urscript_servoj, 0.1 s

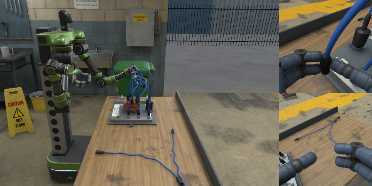R joints 80 33 130 -92 105 -88, 361 -629 353, 80 -44 -40, -51 -86 -8, 26, tips 0 -22 129, 12 21 130, -12 21 131. L joints -9 26 95 65 -88 44, 697 -53 151, 70 -61 -36, -68 -73 -10, 10, tips 0 14 129, 12 -13 129, -12 -14 130. Torso joints 494. Base. Camera 686 -1786 750, -2 93 -36, 100 2 1
servoj([1.4005, 0.5802, 2.2646, -1.6008, 1.8353, -1.5444]) # right
rq_move(203) # right
set_thumb([0.000, -0.022, 0.129]) # right
set_index([0.012, 0.021, 0.130]) # right
set_middle([-0.012, 0.021, 0.131]) # right
servoj([-0.1657, 0.4603, 1.6522, 1.1329, -1.5289, 0.7674]) # left
rq_move(235) # left
set_thumb([0.000, 0.014, 0.129]) # left
set_index([0.012, -0.013, 0.129]) # left
set_middle([-0.012, -0.014, 0.130]) # left
set_torso([0.494])
set_base([0.000, 0.000, 0.0000])

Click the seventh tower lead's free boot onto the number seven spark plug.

servoj([1.4017, 0.5804, 2.2646, -1.5996, 1.8356, -1.5442]) # right
rq_move(202) # right
set_middle([-0.012, 0.021, 0.130]) # right
servoj([-0.1639, 0.6575, 1.3049, 1.2114, -1.6873, 0.5927]) # left
rq_move(255) # left
set_thumb([0.000, -0.003, 0.120]) # left
set_index([0.012, 0.005, 0.116]) # left
set_middle([-0.012, 0.007, 0.113]) # left
set_base([0.000, 0.000, 0.0002])
